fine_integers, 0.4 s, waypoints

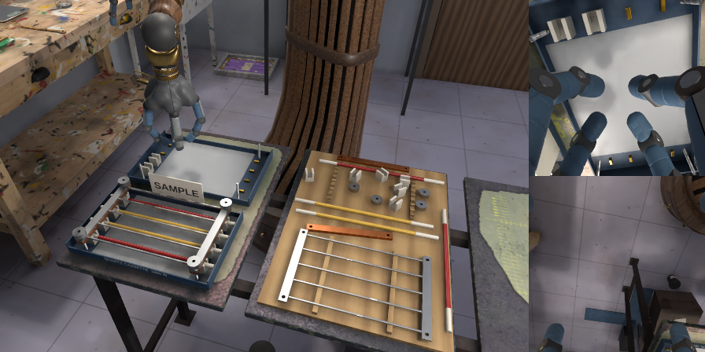R 462 -354 237, 0 0 -100, 0 100 0, 195, tips 0 -110 179, 109 0 179, 0 109 179, -109 0 179. L 668 195 103, 1 0 -100, -39 -92 0, 39, tips 0 30 179, 30 0 179, 0 -29 178, -29 0 179. Camera 1050 1026 730, -48 -59 -65, -77 63 -1
46180,-35350,23654,-7,-31389,-7,19540,0,-10960,17893,10938,2,17899,0,10940,17898,-10938,2,17899,66800,19479,10268,30759,-6318,122,3949,0,2976,17866,3008,-22,17858,-7,-2933,17846,-2949,-9,17855

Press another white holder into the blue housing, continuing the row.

46202,-35343,23630,-27,-31390,25,19540,0,-10955,17894,10935,2,17900,0,10935,17900,-10935,2,17900,57897,29735,10243,28774,-12695,35,3949,0,2985,17866,3021,-22,17856,-7,-2903,17814,-2989,-9,17871
